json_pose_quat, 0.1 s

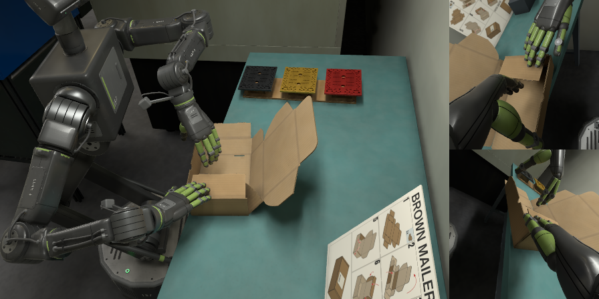R 311 -382 898, 10 16 -98, 50 84 19, 31, tips 56 104 75, 27 145 96, 3 154 101, -18 145 97, -40 123 85. L 345 -188 964, -12 11 -99, -63 76 16, 96, tips 16 12 123, 21 -106 124, 4 -106 126, -13 -107 122, -28 -104 102. Base. Camera 539 -938 1690, -10 71 -69, 99 4 -11
{"right": {"position": [0.311, -0.382, 0.898], "rotation": [0.027, 0.264, 0.960, 0.093], "gripper": 0.031, "thumb": [0.056, 0.104, 0.075], "index": [0.027, 0.145, 0.096], "middle": [0.003, 0.154, 0.101], "ring": [-0.018, 0.145, 0.097], "little": [-0.040, 0.123, 0.085]}, "left": {"position": [0.345, -0.188, 0.964], "rotation": [0.038, 0.339, -0.937, -0.072], "gripper": 0.096, "thumb": [0.016, 0.012, 0.123], "index": [0.021, -0.106, 0.124], "middle": [0.004, -0.106, 0.126], "ring": [-0.013, -0.107, 0.122], "little": [-0.028, -0.104, 0.102]}, "base": [0.000, 0.000, 0.000]}

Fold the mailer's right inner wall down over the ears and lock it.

{"right": {"position": [0.311, -0.383, 0.894], "rotation": [0.022, 0.267, 0.960, 0.085], "gripper": 0.027, "index": [0.027, 0.143, 0.097], "middle": [0.002, 0.149, 0.106]}, "left": {"position": [0.365, -0.205, 0.967], "rotation": [0.028, 0.234, -0.972, -0.023], "thumb": [0.015, 0.012, 0.123], "middle": [0.004, -0.105, 0.125], "ring": [-0.012, -0.107, 0.122], "little": [-0.028, -0.103, 0.103]}}
